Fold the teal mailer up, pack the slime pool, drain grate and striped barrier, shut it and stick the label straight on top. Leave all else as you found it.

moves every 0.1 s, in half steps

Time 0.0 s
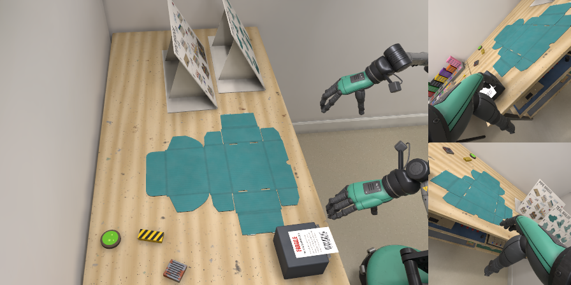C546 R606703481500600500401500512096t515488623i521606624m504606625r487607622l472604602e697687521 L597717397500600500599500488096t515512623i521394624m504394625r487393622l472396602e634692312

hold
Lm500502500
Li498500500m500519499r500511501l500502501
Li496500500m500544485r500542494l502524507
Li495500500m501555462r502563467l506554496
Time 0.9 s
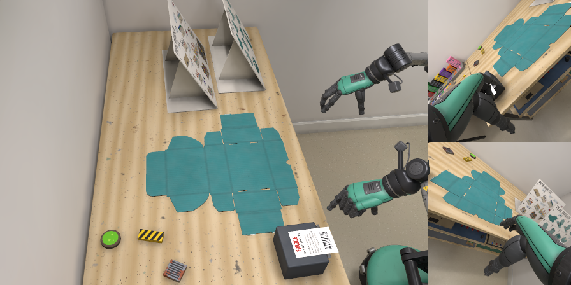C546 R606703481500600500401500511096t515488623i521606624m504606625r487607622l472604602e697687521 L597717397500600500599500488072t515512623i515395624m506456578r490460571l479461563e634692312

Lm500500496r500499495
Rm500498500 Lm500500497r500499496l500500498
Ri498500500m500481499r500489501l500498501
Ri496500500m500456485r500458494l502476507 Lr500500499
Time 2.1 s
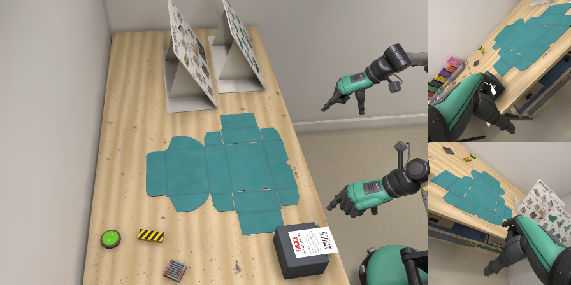C546 R606703481500600499401500512072t515488623i515605624m506544575r490539569l479538562e697687521 L597717397500600500599500488072t515512623i515394624m506456575r490460566l478461560e634692312

R500506487489504500500r500500498l500500498
R499512479485504499500r500500498
R498516471478506497500l500500499
R497518461469510496500r500501499l500501499e499504498
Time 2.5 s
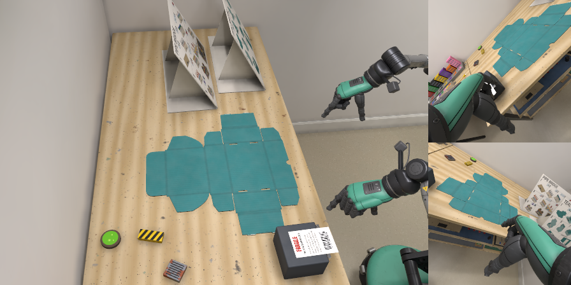C546 R606705475501599486401503515072t515488623i515605624m506544575r490539567l479538561e697689521 L597718397500600500599500488072t515512623i515394624m506456575r490460566l478461560e634692312

R496520453462514494500r500501499e499506498
R498522446457518492500e499506498
R500524439449520488500e499510498
R500522434443524484500e501512497
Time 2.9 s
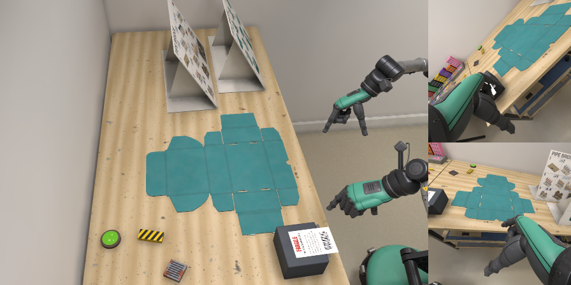C546 R605710462504589454405517525072t515488623i515605624m506544575r490540566l479539560e697690521 L597718397500600500599500488072t515512623i515394624m506456575r490460566l478461560e634692312

R501520430438528480500e501514497
R500516428431532473500e503514497
R500514428427538467500e501516496
R499508432423542462500e504518494
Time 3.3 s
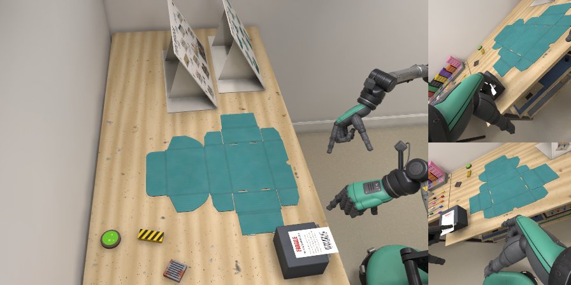C546 R605712446503555417419550530072t515488623i515605624m506544575r490540566l479539560e697693520 L597718397500600500599500488072t515512623i515394624m506456575r490460566l478461560e634692312

R497506437420544454500e504522494
R493502445417548446500e504520494
R490504453414552437500e506522494
R484504461411554430500e509522495
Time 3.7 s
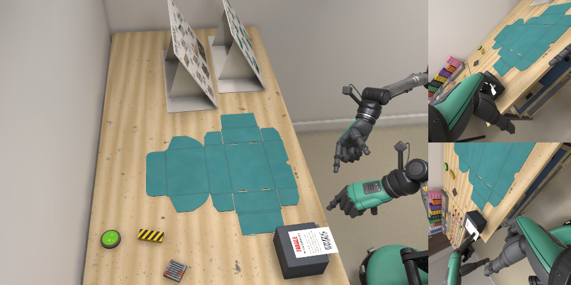C546 R602711434481501402457590509072t515488623i515605624m506544575r490540566l479539560e698698519 L597718397500600500599500488072t515512623i515394624m506456575r490460566l478461560e634692312

R475498471406556425500e506524492
R452470479397554437500e496526489
R432430492400550463500e486528486
R417406510409550483500e475526483
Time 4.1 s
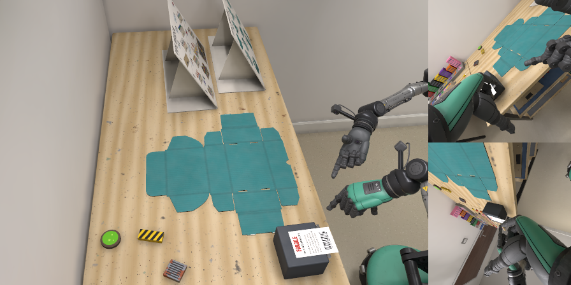C546 R590700432441454434486587452072t515488623i515606624m506544575r490540566l479539560e697703516 L597718397500600500599500488072t515512623i515394624m506456575r490460566l478461560e634692312

R415404530416552491500e470522481
R417422548420554490500e467520480
R425446563424554484500e467520480
R431476569428554477500e467520478
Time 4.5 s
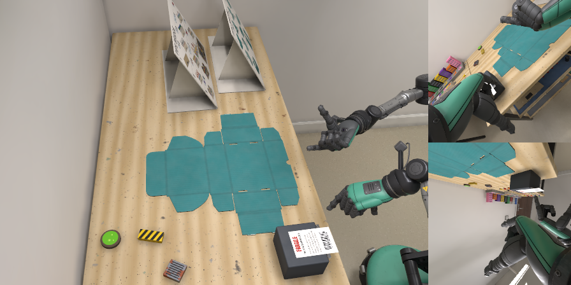C546 R572685445420440493468552420072t515488623i515606624m506544575r490540566l479539560e690708512 L597718397500600500599500488072t515512623i515394624m506456575r490460566l478461560e634692312

R440502570432554471500e464518477
R451524566437552467500e464514477
R465548557444550461500
R478564546449548457500
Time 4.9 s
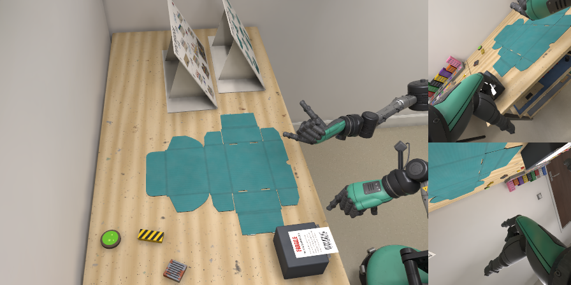C546 R562694460415471544448526418072t515488623i515606624m506544575r490540566l479539560e683711508 L597718397500600500599500488072t515512623i515394624m506456575r490460566l478461560e634692312

R490588533446546449500e465512472
R497616516431538442500e468516471
R499628503412528444500e481524471
R506608504402528452500e495530474
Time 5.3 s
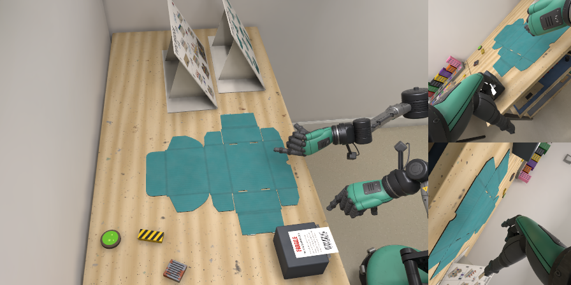C546 R562721463429534562436506424072t515488623i515606624m506544575r490540566l479539560e678714502 L597718397500600500599500488072t515512623i515394624m506456575r490460566l478461560e634692312

R516564522409532460500e504524482
R528526532420534465500e509518490
R535508534429534468500e511514494 L502498499
R537504527438530469500e511514494
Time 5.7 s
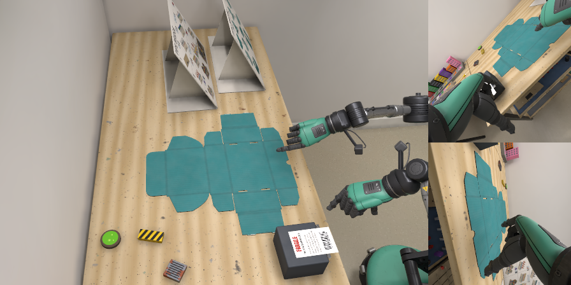C546 R569729469457580542418486444072t515488623i515606624m506544575r490540566l479539560e679719499 L597717397500600500599500488072t515512623i515394624m506456575r490460566l478461560e634692312

R537500521443524471500e509512495
R537498515448520474500e509512495
R535494509456516477500e509510495
R532490506462512482500e507508495
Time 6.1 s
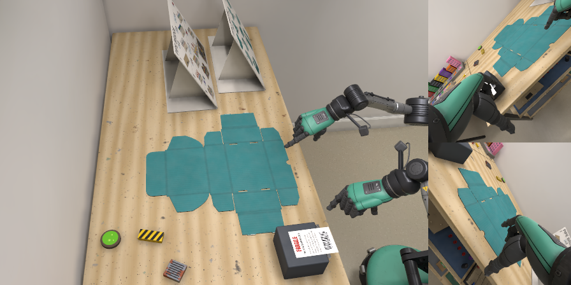C546 R577729471477596515410484461072t515488623i515606624m506544575r490540566l479539560e681721498 L597717397500600500599500488072t515512623i515394624m506456575r490460566l478461560e634692311

R527492505469510483500e508508497
R523492505474508486500e503506497
R518492502479506488500
R513494502487504492500
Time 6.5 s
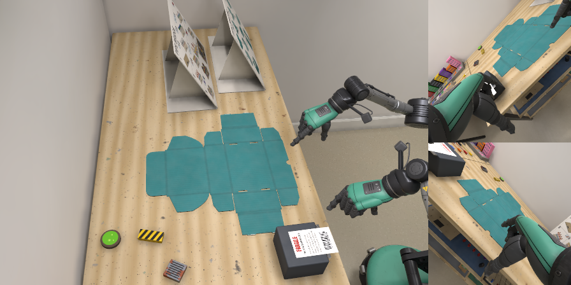C546 R582727471486599497406486468072t515488623i515606624m506544575r490540566l479539560e683723498 L597718397500600500599500488072t515512623i515394624m506456575r490460566l478461560e634692311

R509496501492502496500
hold
hold
hold
B501498501
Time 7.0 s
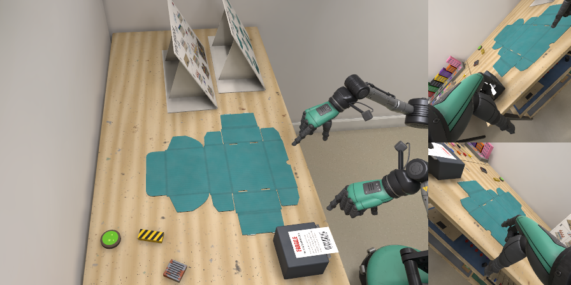C546 R583727471487599495406486469072t515488623i515606624m506544575r490540566l479539560e683723498 L597718397500600500599500488072t515512623i515394624m506456575r490460566l478461560e634692312

B503492505
B507483510
B511473516
B515464521
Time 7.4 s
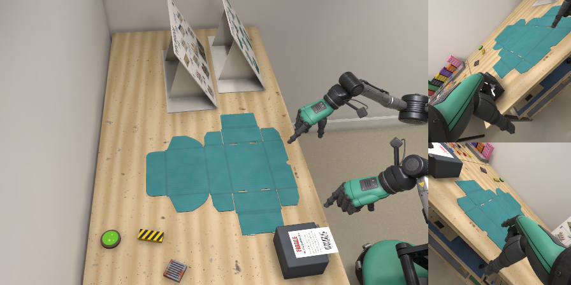C546 R578727474487599495407486466072t515488623i515606624m506544575r490540566l479539560e679723503 L595717400500600500600500492072t515512623i515394624m506456575r490460566l478461560e635692316

B519457526
B522451530
B524445533
B526440536
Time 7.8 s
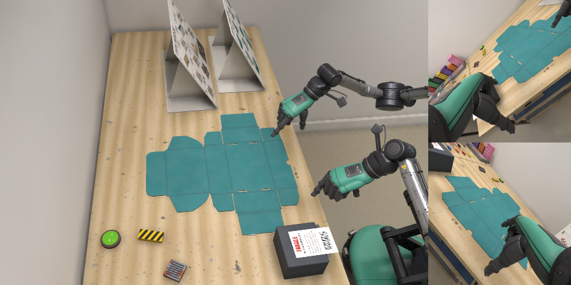C546 R564727483487599494411486457072t515488623i515606624m506544575r490540566l479539560e663723520 L587717411500600500600500500072t515512623i515394624m506456575r490460566l478461560e635692329

B528437538
B529435539
B530434540
B529435539
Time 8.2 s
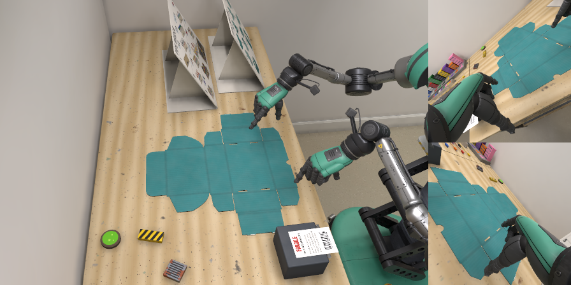C546 R545727493488599492416486448072t515488623i515606624m506544575r490540566l479539560e640723540 L577717424500600500599500512072t515512623i515394624m506456575r490460566l478461560e633692348

B528437538
B526440536
B525445534
B522451530
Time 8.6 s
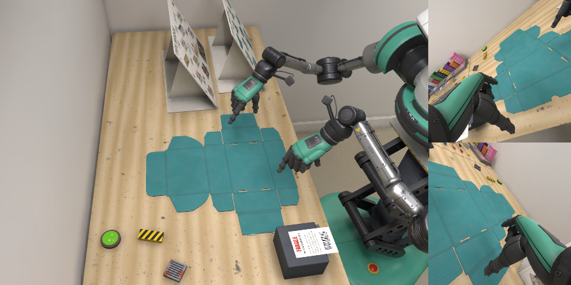C546 R527727500489599491422486439072t515488623i515606624m506544575r490540566l479539560e616723557 L566717435500600500598500522072t515512623i515394624m506456575r490460566l478461560e630692365

B518457525
B514465521
B511473516
B508482511
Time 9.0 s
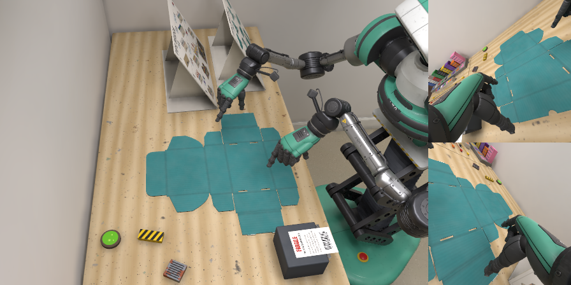C546 R517727503490599490425486435072t515488623i515606624m506544575r490540566l479539560e601723565 L559717440500600500596500527072t515512623i515394624m506456575r490460566l478461560e627692375

hold
hold
hold
hold
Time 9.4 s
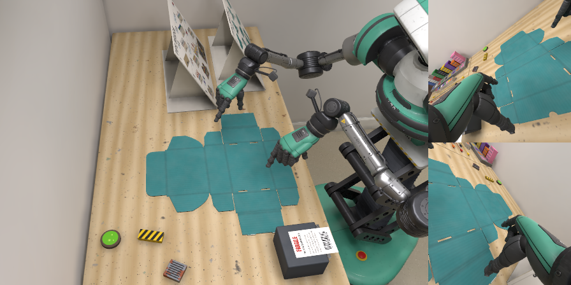C546 R517727502489599491426486435072t515488623i515606624m506544575r490540566l479539560e598723566 L559717440500600500596500528072t515512623i515394624m506456575r490460566l478461560e626692376

hold
R498502502
hold
hold
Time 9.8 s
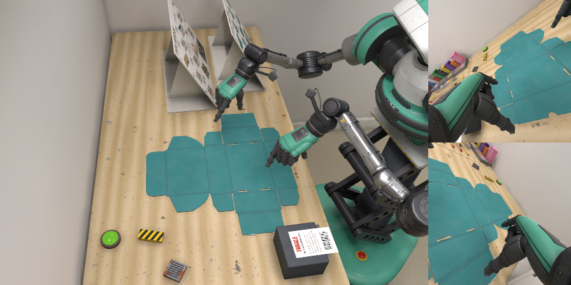C546 R516727503490599491426486435072t515488623i515606624m506544575r490540566l479539560e598723566 L559718440500600500596500528072t515512623i515394624m506456575r490460566l478461560e626692376

R466516492t500502500i500499500 L469512482500514502500t500498500i500501500
R431536484t500507502i500493502 L436526464500530506500t500493502i500507502
R419544479t500512501i500489501 L417534453502536506500t500488501i500511501
R431536482t500514500i500485498 L415532453502536508500t500486500i500515498
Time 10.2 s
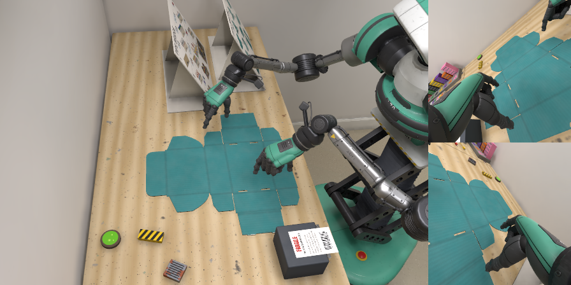C546 R504734499490599491426487434057t515497625i515596625m506544575r490540566l479539560e594722560 L546723433498600500600502509058t515503625i515404625m506456575r490460566l478461560e629693374

R453524489t500511496i500488494 L417530453502536508500t500489496i500512494
R470514496t500509492i500489487 L421530453502536508500t500491492i500511487
R484506497t500511484i500489485 L419530455502536508500t500488484i500511485e494502506
R492502500t501510486i501490489 L419532455502536508500t501490486i501510489
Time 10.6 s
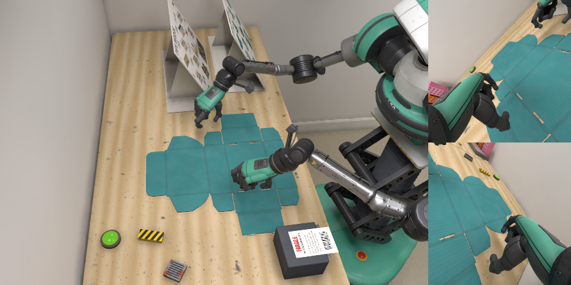C546 R498737498490599491426486435034t516513613i516578610m506544575r490540566l479539560e590720556 L529729424493600502598507483033t516487613i516422610m506456575r490460566l478461560e629694374

Rt500508491i500497495 L417530453501536510500t500492491i500503495
Rt500504496i500498499 L419530455501536510500t500496496i500502499
Rt500501500 L426526457502532508500t500497499
Rt500503499i501494498m500500499r500500499l500500499 L436522464502526506500t500498499i501506499m500500499r500500499l501500499
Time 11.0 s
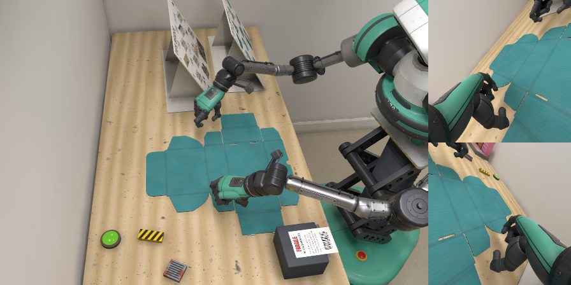C546 R498737498490599491426486435027t516518607i516575608m506544575r490540566l479539560e590720556 L513735415490599506591512460026t516481607i516425608m506456575r490460566l478461560e622695381

Rt500501500i500499500l501500500 L453516475500520506500t500499500i500501500l501500500
Rt500501499 L471510484500512504500
L487504491500506504500
Rm500500501 L496502498500502502500
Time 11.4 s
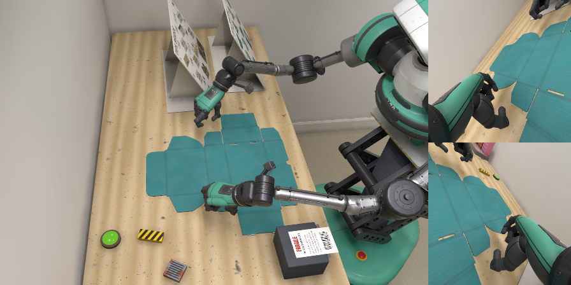C546 R498737498490599491426486435025t516519606i516574608m506544574r490540566l479539560e590720556 L507737412488599507587514452025t516480607i516426608m506456574r490460566l479461559e617695388

L500500500
hold
hold
R498528500 L498528504
R494554500 L498554508500502500500
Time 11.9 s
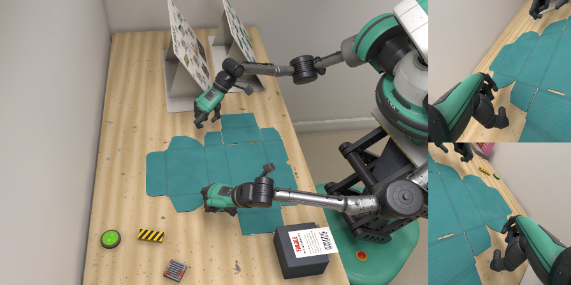C546 R498741498490599491426486435025t516519606i516574608m506544575r490540566l479539560e590721556 L507741413488599507587514453025t516480607i516426608m506456574r490460566l479461559e616696389

R496554500 L498556508
R496532500 L498532502
R500522502 L502522500
R502520502 L502518500
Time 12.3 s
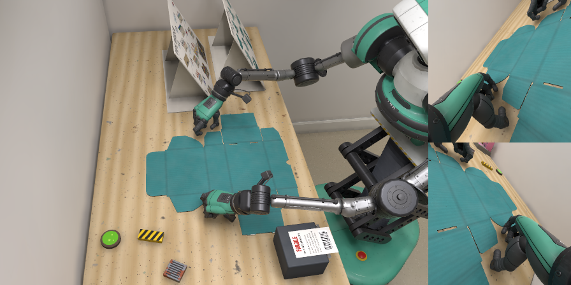C546 R497748498490599491426486435025t516519606i516574608m506544575r490540566l479539560e592723555 L507748413488599507586514452025t516480606i516426608m506456574r490460566l479461559e616699392

R502512500 L500512500
Rt501500500 L500510500t501500500
L500510500
Lt502501501
hold
R498504500t502499501 L500504500
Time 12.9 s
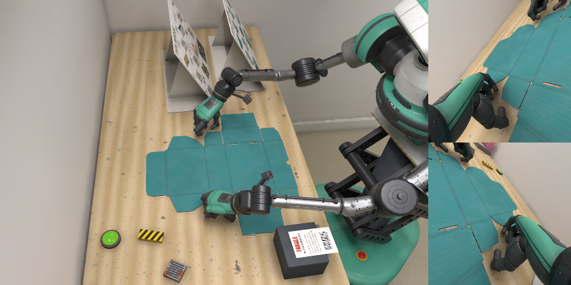C546 R497748498489599491426486435024t516520606i516574608m506544575r490540566l479539560e592723555 L507748413488599507586514452024t516480606i516426608m506456574r490460566l479461559e616699392

R498500498 L500498502
R501500490t502499501 L497498510
R503500482 L497498518t502501501
R503500476 L499500524
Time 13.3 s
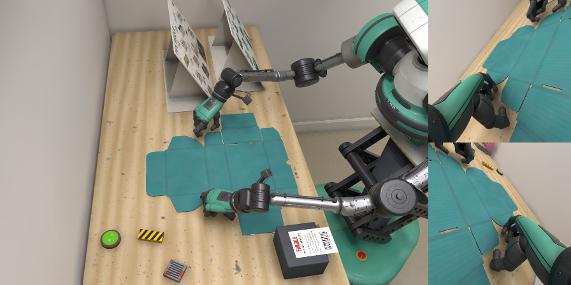C546 R497748497490599491425486435025t517519606i516574608m506544575r490540566l479539560e592723554 L506748415488599507587514452025t517481607i516426608m506456574r490460566l479461559e615699393

R503500478 L499500522
R503502480t502501500 L499500518
hold
Rt506502500 Lt505499499
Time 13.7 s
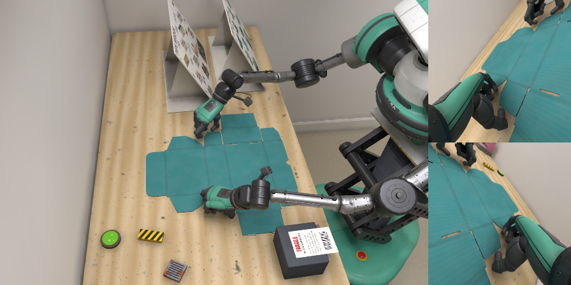C546 R497748495490599491426486434027t512517607i516574608m506544575r490540566l479539560e592723553 L507747417488599506586514452027t513482607i516426608m506456574r490460566l479461559e615699393

Rt508503499 Lt506498499
R501502490 Lt507498499
R500504494t509504499 L498502508t508498499
R500502496t509504499 L498502504t508497498
R500500496t509505499 L498498506t508497498
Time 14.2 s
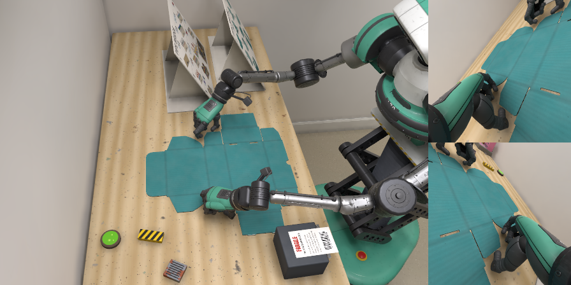C546 R497748495490599491426486434026t515518607i516574608m506544575r490540566l479539560e592723553 L506748416488599506586514451026t515482606i516426608m506456574r490460566l479461559e615699393

R502494494t509505499 L500494508t508497498
R502490492t508505498 L499488510
R503488490 L499486510e498488498
R503484488 L499484512
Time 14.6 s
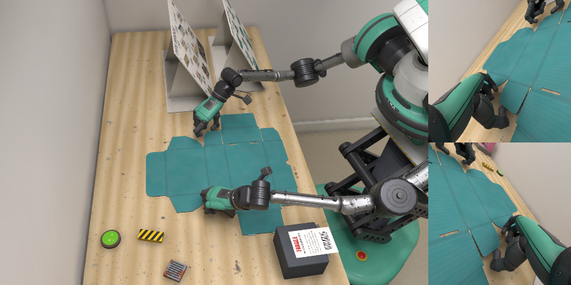C546 R497746496490599491426486434025t516519606i516574608m506544575r490540566l479539560e591723554 L507746416488599506586514451025t516481606i516426608m506456574r490460566l479461559e616698392

R503482486t506505498 L497480516t506498499
R503478482 L497478520
R503472476 L497472524
R504466462 L496468538t506498499
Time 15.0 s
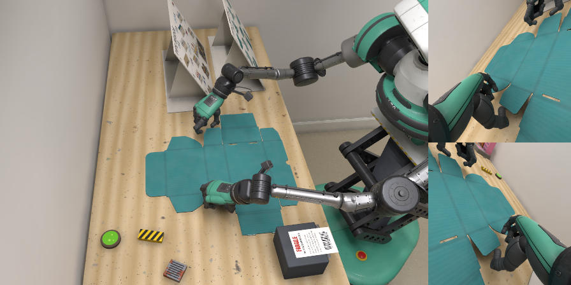C546 R497741494489599491426486434024t516520605i516574608m506544575r490540566l479539560e590721553 L506740418488599507586514452024t516480606i516426608m506456574r490460566l479461559e615696392

R507466450500502500500 L495466552
R506472438t506503499 L492472564
R504488434t506501500 L490486566
R504502434 L490502566t505502501
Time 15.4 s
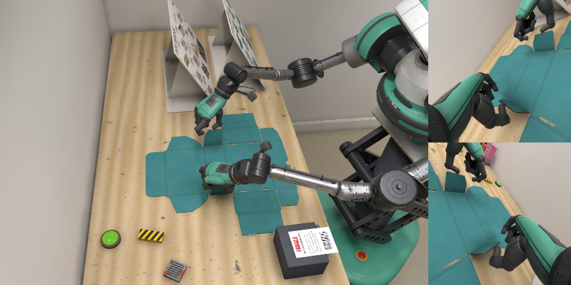C546 R499733483489599491426486435020t520524604i516574608m506544575r490540566l479539560e587719547 L505733429488599507586514451021t520477604i516426608m506456574r490460566l479461559e613693394

R504516436t503498502 L490516564t502503502
R506530442t500496503 L492530558t500504503
R505530446500500502500t499496503 L493532552t499504502
R507534454t498496502 L497536544t499503501
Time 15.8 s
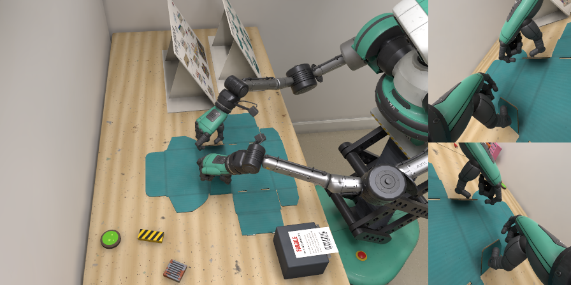C546 R500739471490599491426487435024t521521607i516574608m506544575r490540566l479539560e586720540 L504739441488599507587514452025t520481607i516426608m506456574r490460566l479461559e610695400

R506542466t497497501 L500542536t498502501
R503532480t497498500 L499530520t498501500
L500512508
hold
